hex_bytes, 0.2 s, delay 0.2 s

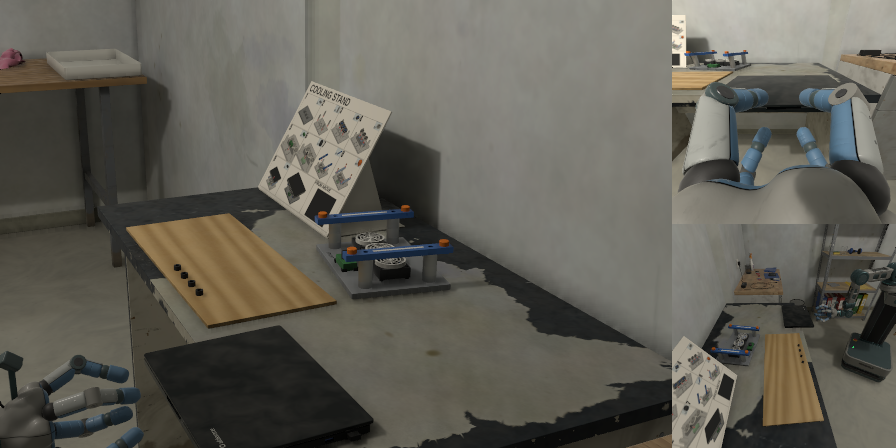R -281 614 1062, 90 0 43, 31 71 -64, 63, tips 0 -41 157, 41 0 158, 0 41 158, -41 0 158. Base. Camera 641, 0 32 95, 100 -1 0

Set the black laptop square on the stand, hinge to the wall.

7EE80F8118008008009C9800800800800800800800800800800800800800800800
